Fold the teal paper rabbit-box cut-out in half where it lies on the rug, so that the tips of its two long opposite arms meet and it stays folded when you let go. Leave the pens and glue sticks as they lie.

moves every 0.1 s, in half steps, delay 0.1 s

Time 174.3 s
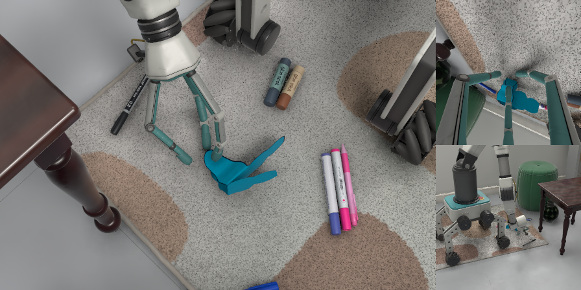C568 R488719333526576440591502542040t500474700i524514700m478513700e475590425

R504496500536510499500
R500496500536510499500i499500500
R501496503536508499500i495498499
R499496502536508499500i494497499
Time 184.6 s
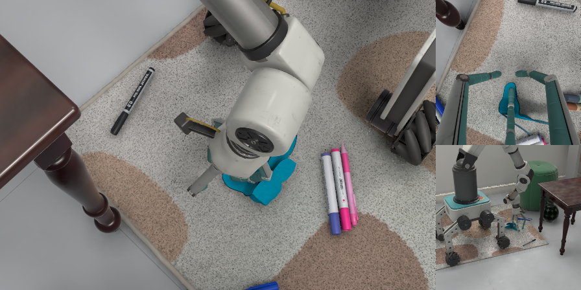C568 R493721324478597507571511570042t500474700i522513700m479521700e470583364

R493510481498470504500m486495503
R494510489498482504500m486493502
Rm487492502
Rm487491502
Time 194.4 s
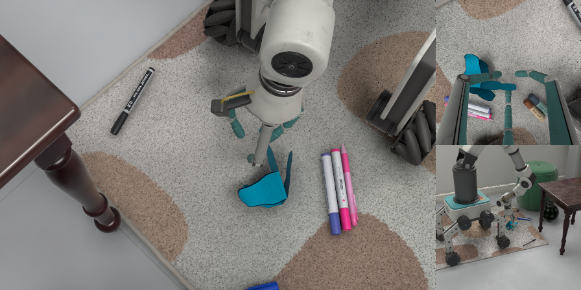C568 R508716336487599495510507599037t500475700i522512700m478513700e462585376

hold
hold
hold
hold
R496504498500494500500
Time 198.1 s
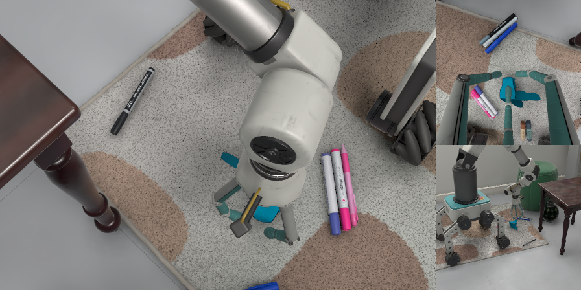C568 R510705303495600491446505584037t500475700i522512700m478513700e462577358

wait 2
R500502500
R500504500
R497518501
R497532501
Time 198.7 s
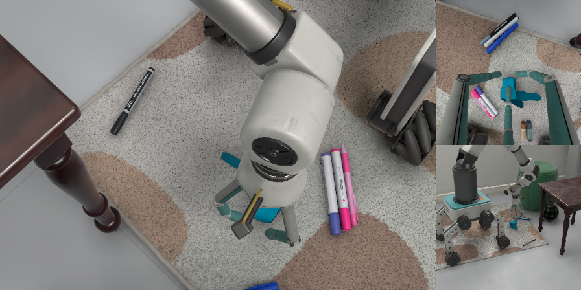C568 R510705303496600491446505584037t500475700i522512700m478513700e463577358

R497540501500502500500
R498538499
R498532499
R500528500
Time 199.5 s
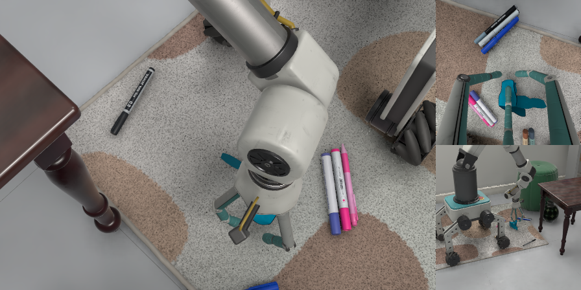C568 R509714303496600491447505585037t500475700i522512700m478513700e469580359

R496520498
R496520498496502503500
R497518496
R498518499496502503500
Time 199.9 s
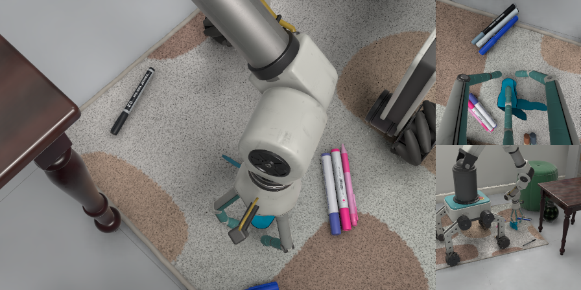C568 R509717302494599490448506585037t500475700i522512700m478513700e472582359

R498516499496502503500
R498514499
R499510497497500501500
hold
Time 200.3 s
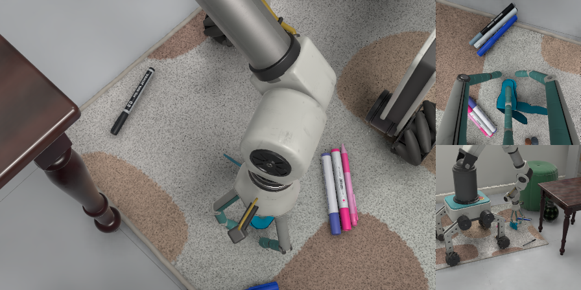C568 R508719302493599488449507586037t500475700i522512700m478512700e474583360

hold
R500504500
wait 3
R500508500499502502500
R498512499499504502500
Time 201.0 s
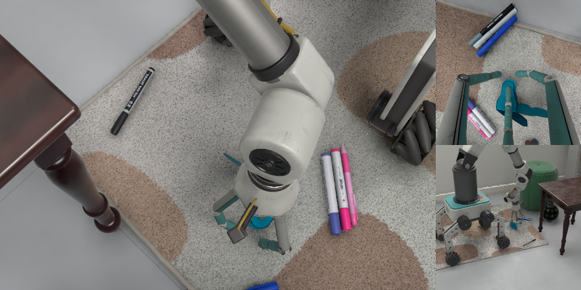C568 R508720302493599487448507585037t500475700i522512700m478512700e475583360

R498514499500506500500
R498514499500508500500
R499514502497506501500
R501512503496504505500
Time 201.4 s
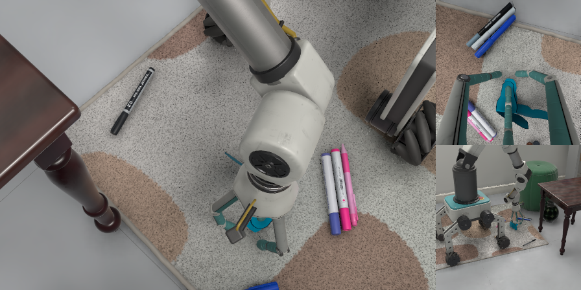C568 R508721302493599487451507587037t500475700i522512700m478512700e476584361

R500508504490502507500
R502504505484500510500m499501500
R501504507479500512500
R505504509475500515500t500502500i498499500m501499501
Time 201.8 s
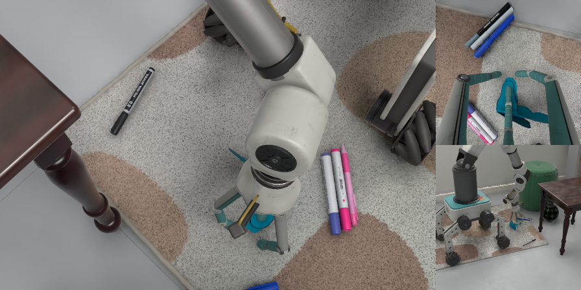C568 R508721302490598484452510587036t500475700i522512700m479512699e477585362

R506504511474500517500t500505498i493496498m505497499
R507504512474500519500t500502500i498499500m500500501
R508506515472500518500m499501501
R509504513473500516500t500506499i493496498m506497499
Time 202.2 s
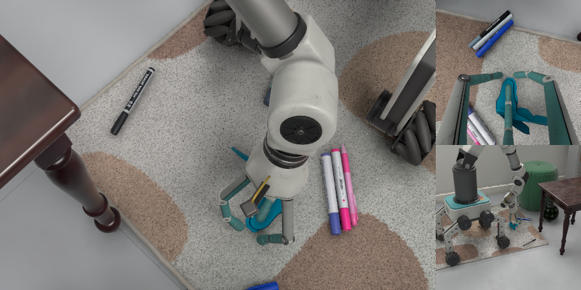C568 R508721303483594472451516586028t500479698i517510699m483510698e479588368

R507506512t500502500i499499500m500500501
R504504506488500507500t500505499i493496498m505497499
Rt500498501i503502502m496502502
hold
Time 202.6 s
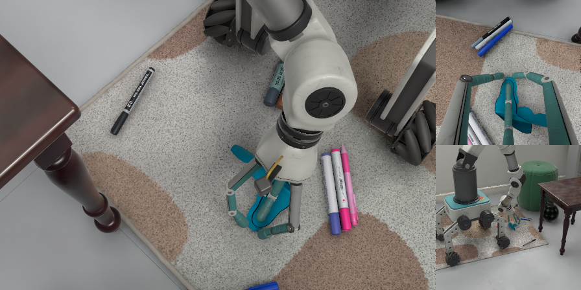C568 R509721304477589462450523583022t500482699i515508698m486508698e482590372

Rm494503502
hold
Rm495503501
R498506499
R496506498m495503501
R495508496m495503502
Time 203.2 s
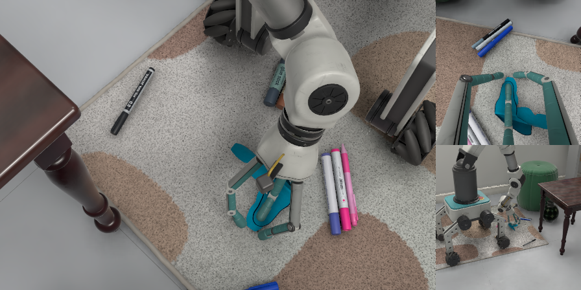C568 R509721304476589461449523583026t500481699i517510700m484509699e482590373

R495508496m494503502
R495508496
R495510496m494504502
R495512496m494504503
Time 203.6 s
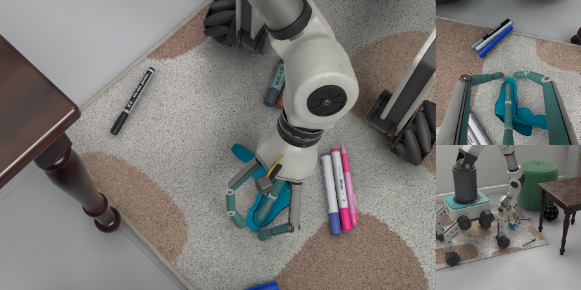C568 R509721304476589461449523583026t500481699i517510700m484509698e482590373

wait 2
Rm492504504
hold
Rm491505504
hold
Rm490505505
hold
Rm489506505
hold
R492510494m488506505
R490510493
R489510490m487506505
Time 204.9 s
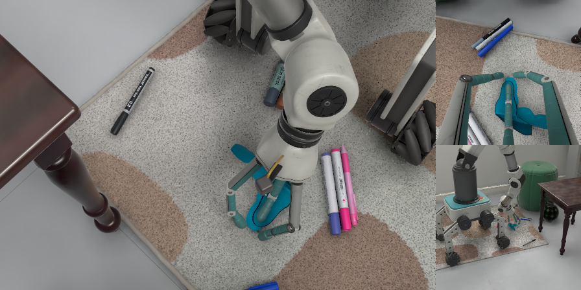C568 R509721304477589461449523583025t500481699i517510700m485509699e483590372

R489510490
R487510490
Rm488506505
hold
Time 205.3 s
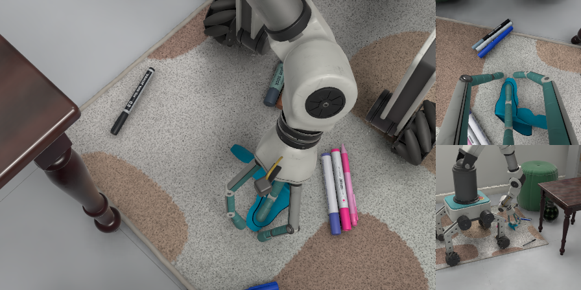C568 R509721303477589461449523583027t500481699i517510700m483510699e482590372

R488512492
hold
Rm489505505
hold
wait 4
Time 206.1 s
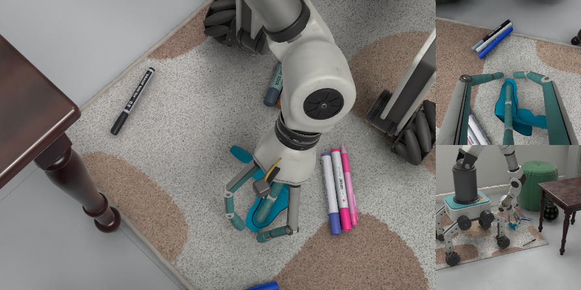C568 R508720303477589462449523583027t500481699i517510700m482510700e482590372

hold
hold
Rm490504505
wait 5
R495514497494500504500
R499514502490500507500m489506504
R500514504486500511500
R500514504483500512500
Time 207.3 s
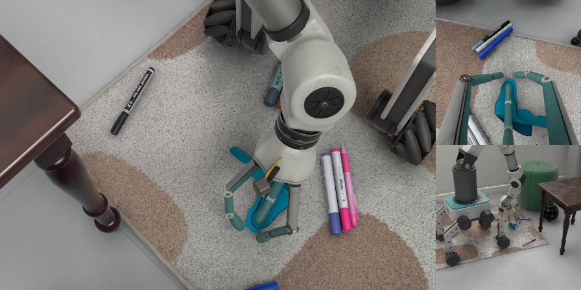C568 R508721303476589460449524583026t500481699i517510700m483509700e482590372

R500514504481500513500e532512526
R500512504479500512500m487507504e536514528
R499512506478500514500
R500512504478500514500m486508504
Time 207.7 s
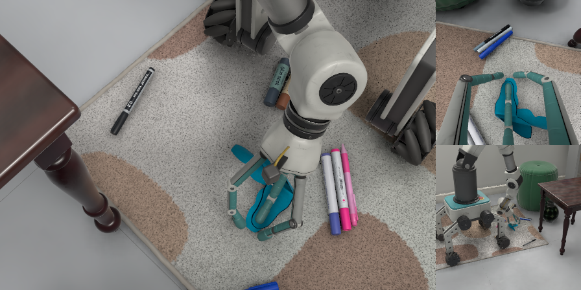C568 R509721304472584454448527581025t500481699i517510700m485509699e487592376

R500512504478500514500
R500512504478502514500m485509504
R500512504478500514500m484509504
R500512504479500512500
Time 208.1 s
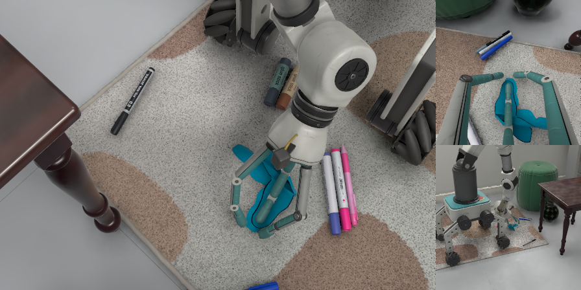C568 R509720304466576444446533577025t500481699i517510700m485508699e495593379

R501514507481500513500m483510504
R500512504481502513500m482511504
R499510502484502510500m482512505
Rm481513505
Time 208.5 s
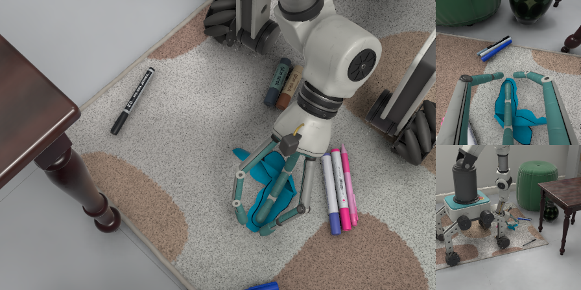C568 R509720305462568437444537574024t500481699i517510700m486507699e506594381

R498510499494500504500m481513505
Rm481513504
Rm481513504
hold
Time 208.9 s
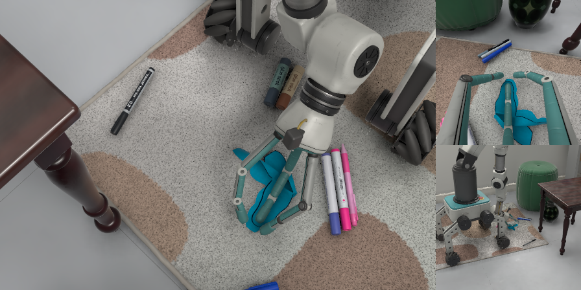C568 R509719305461565435443539572025t500481699i517510700m484508700e512594382

Rm481513504
Rm481514503
R498512499
R498510499m481514503
R500506500
R500502500e460506505
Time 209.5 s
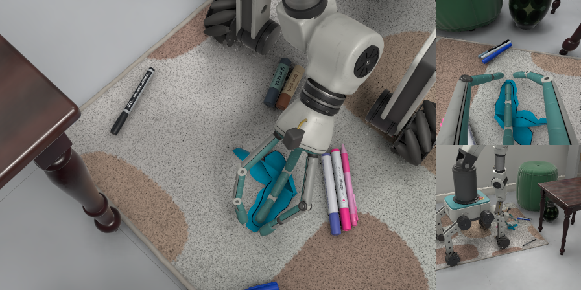C568 R509719305461564434443539572027t500481699i517510700m483509700e512594382

R500498500m482514503e455506507
R500496500e449506509
R501492498m485511503e446504508
R500490500m488508502
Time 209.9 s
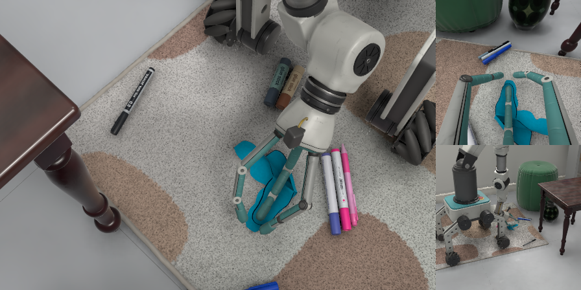C568 R509717305460564435443539573031t500481699i517510700m477514701e507594383

R501486498m492506502
R502480501m496503501
R504476502m501500500
R506472505m508494498
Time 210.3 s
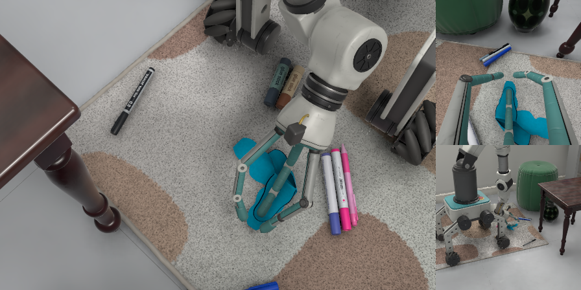C568 R509715305460564434443539572038t500481699i517510700m469520703e501595384

R509470509m512491497
R513472515m510492497
R516474518m506496498
R513484515
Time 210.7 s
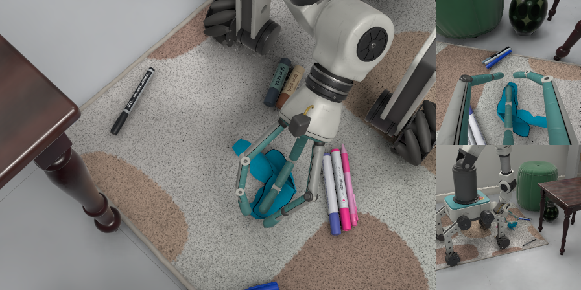C568 R510710306460564434443539572029t500481699i517510700m480512700e494595386

R509492509
hold
hold
hold
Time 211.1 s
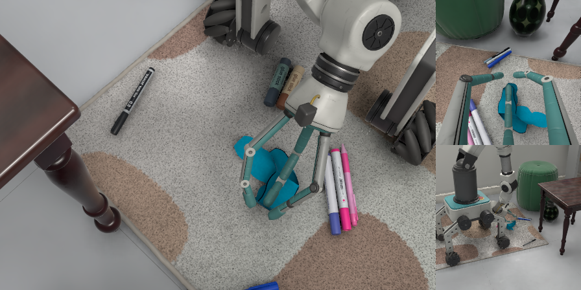C568 R512707308460564434443539572027t500481699i517510700m482511699e491595387

hold
hold
R502506501
R504506502
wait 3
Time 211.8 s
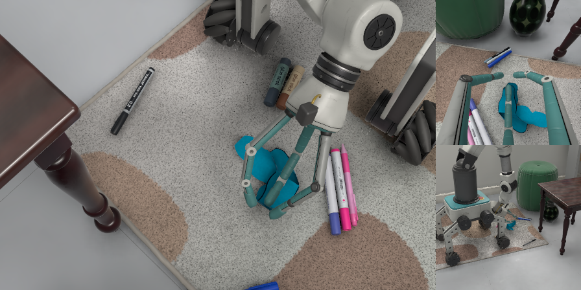C568 R512707308460564434443539572027t500481699i517510700m482511699e492595387

R507504508505500498500t500501500i499499499m502499500
R513506515509500495500t500503499i495497498m504498499
R522508524515502492500t500510497i487492495m511493496
R527512526517502488500t500503501i498499501m502498501e471496506
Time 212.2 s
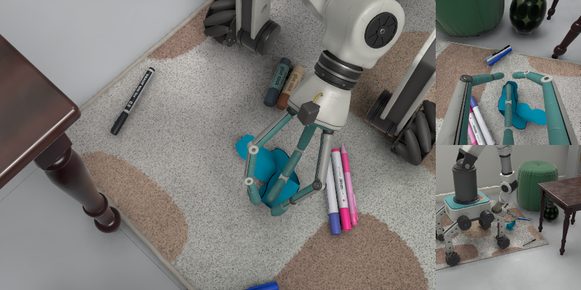C568 R513707309461565435443538573024t500482699i515509699m484510699e491595388

R523512522515502492500t500503500i497498500m504498500e470494488
Rt500510497i489494496m512493496e469490472
Rt500498501i503502501m499501501e470490460
Re472488456
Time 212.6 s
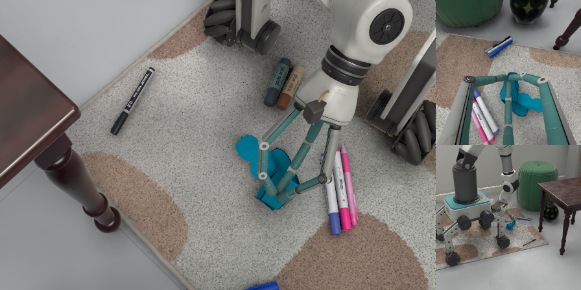C568 R517709313464572441446535576000t500492697i505502696m494503696e489595387

R503508504503500499500t500495502i506504503m495503503e477488460
R508514511506500496500e483492481
R515518516510500493500e486494491
R515516516e485494489
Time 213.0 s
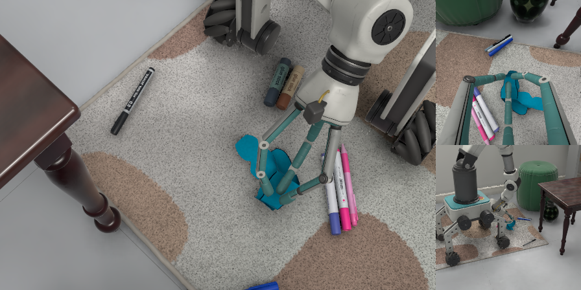C568 R517710314464574442446534577014t500486699i512507699m489506700e487593381

Re484492477
Rt500501500i499499500m501500500e483490470
R501510503t500503499i496498498m505498498
R505514504503500499500t500501500i499500500m501500500
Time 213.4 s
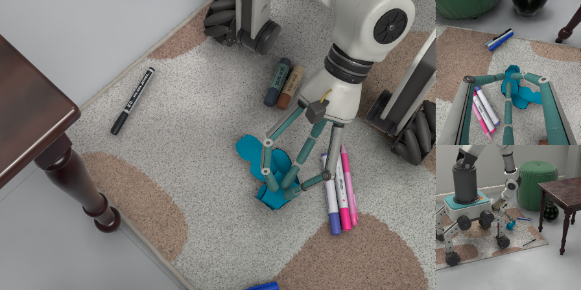C568 R519711316466576444446533578013t500487699i511506699m489506700e487593379

R506516505t500502499i497498499m503498499
Rt500506498i492495497m508495497
Rt500500501i501500501m498501501
hold
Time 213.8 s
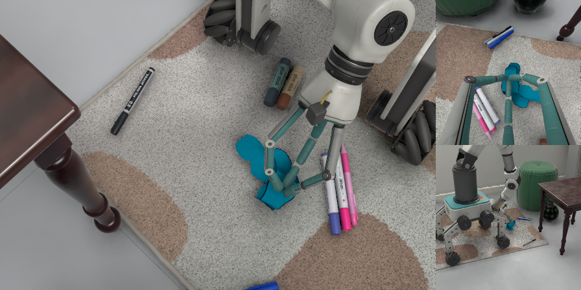C568 R520713317466577445447532578001t500492698i506503697m495503697e488592378

R502504501
Rt500499500
hold
R500510500e494502508
R500516500e500504513
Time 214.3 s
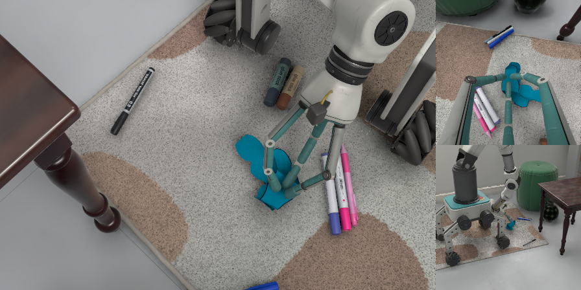C568 R520713317466577445447532578011t500488700i510505700m490506700e488592378

R500522500e508506517
R499520497497500501500e510506516
R498518495495500502500e513506515
R496514494493500506500e516506514
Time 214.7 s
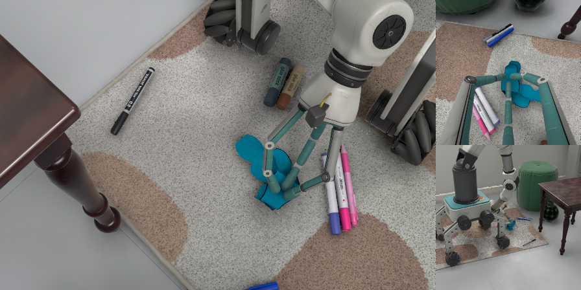C568 R520715317466577445447532578011t500488699i510505700m490506700e491593380

R495510491490500507500e520506514
R495508491489502508500e522506515
R493508490488502507500e524504514
R493508492488502507500e524504514
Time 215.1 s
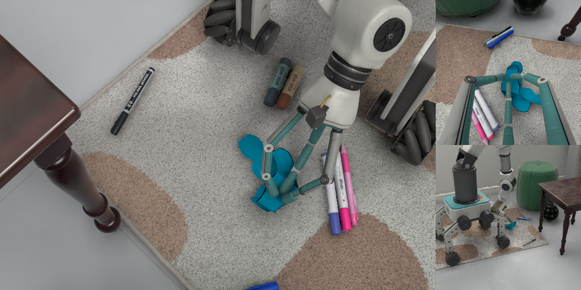C568 R519716316464574442446534577011t500488699i510505700m490506700e496594383

hold
R500506496
Rm500499499
R501506498
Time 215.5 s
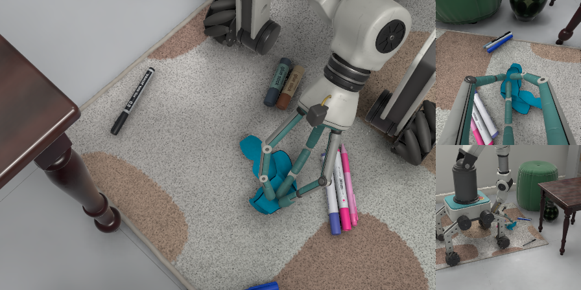C568 R518716314461569439446537575011t500488699i510505700m490506700e501595384

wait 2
Rm499501501
hold
R499506497499500502500m499501501
R495508496496500503500
R494510493e506500507
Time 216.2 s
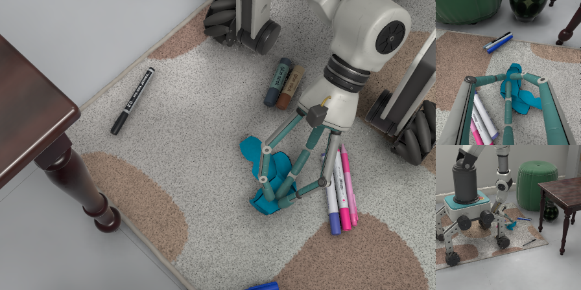C568 R517716314461568438445537575011t500488699i510505700m490506700e502595384

R494512493496500503500m499500500e509502509
R495514491496500503500e510502507
R495516491e507502503
R496514494e501502503
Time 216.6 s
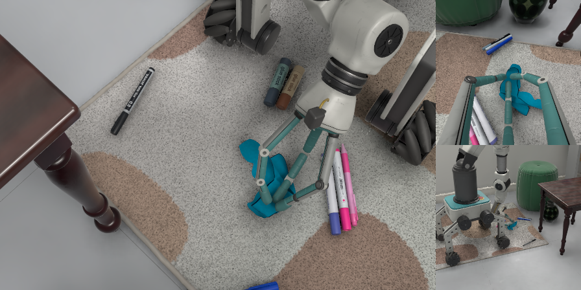C568 R516717312460567437445537575010t500488699i510505700m490506699e505595385

Rm498501501
hold
hold
Rm498501501
hold
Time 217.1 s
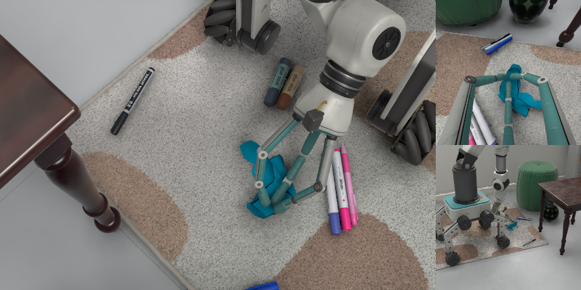C568 R516718312460566437445537574011t500488699i510505700m490506700e508595386

hold
R497510496m498500500
R496512494
R493516492
R493518490
R493518490
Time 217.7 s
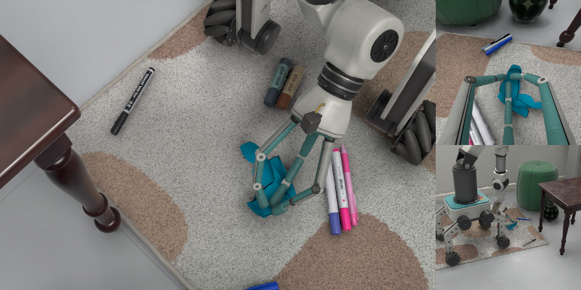C568 R515718311460566437445538574011t500488699i510505700m489506700e509595385

R493518490
R494518493
R496518494
hold
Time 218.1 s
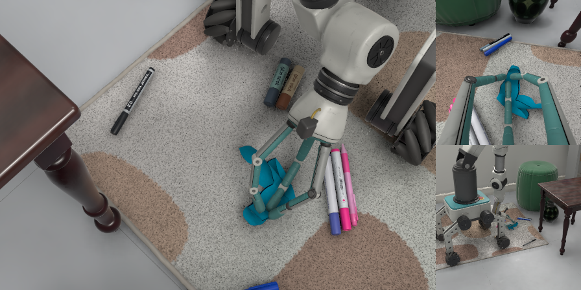C568 R514720310460566437445538574011t500488699i510505700m489506699e512594385

hold
Rm498502501
hold
Rm498503501
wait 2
R499514497m497504501
R499516497
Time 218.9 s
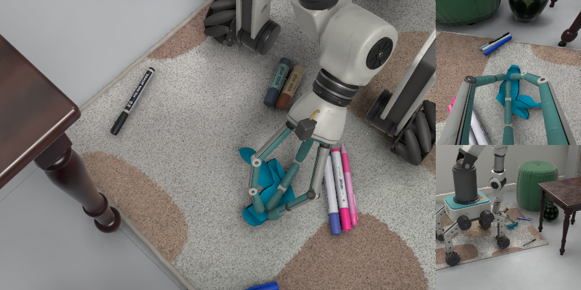C568 R514720310460567437445537575010t500488699i510505700m491505699e514594384

R499520497499498502500
R497520496m495504502
R495518496
Rm491506503
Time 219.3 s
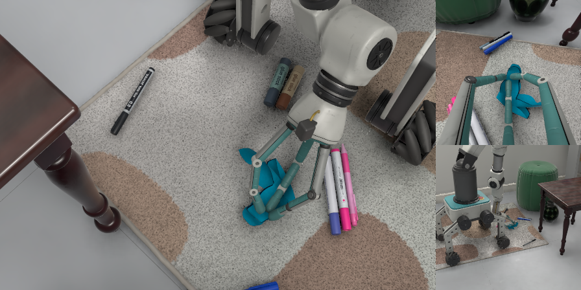C568 R514721310461567437444537574007t500488699i510505700m494504698e518593385

Rm489506504
Rm487507505
Rm485507505
Rm483507505
R491512496496500503500m481508505
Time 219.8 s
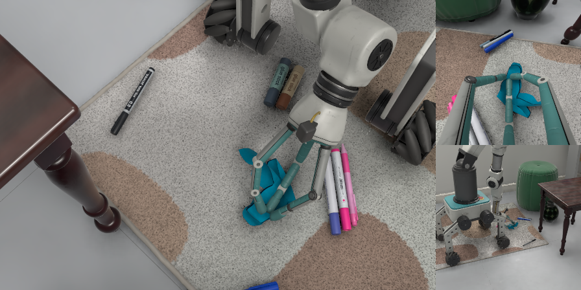C568 R515722310461568438444537575006t500488699i510505700m497504697e520593385

R492510498m480508506
R492504498m478509506
R493496497497500501500m476509506
R493490497m476510506
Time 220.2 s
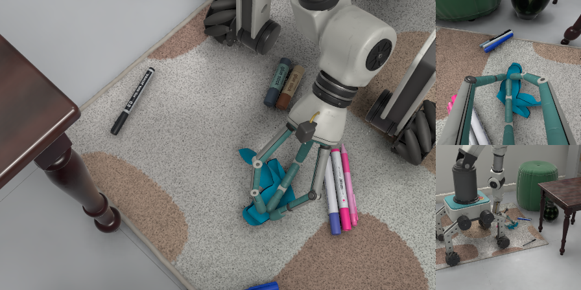C568 R514722310462568438444536575007t500488699i510505700m495503698e516594384

R497488496500500500500m477510505
R503486499501500498500m480510505
R505484503505500498500m484509503
R505480504509500495500m488507502
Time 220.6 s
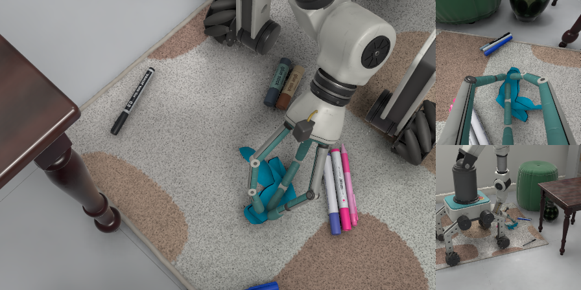C568 R514719310462569438445536575014t500488699i510505700m484507701e505595384

R505474504512500493500m492505501
R504470506516500490500m499502500e408498523
R505466504519500489500m504499499
R505468504521500488500m512494498
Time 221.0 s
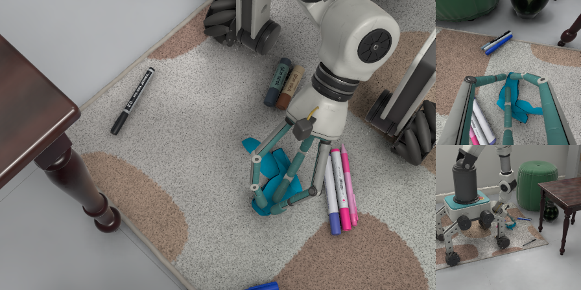C568 R515715311465575444446533578022t500488699i510505700m475513703e494595386

R505476504516500490500m513493497
R504486502510500493500
R502496501m505498498
hold
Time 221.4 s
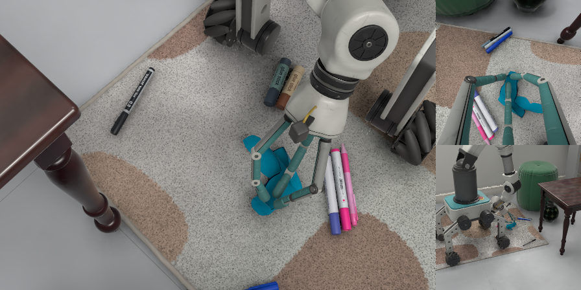C568 R515711312469581450448529580012t500488699i510505700m488506700e485594388

Rm501500500
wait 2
Re481494489
Re473490472
Re468486456
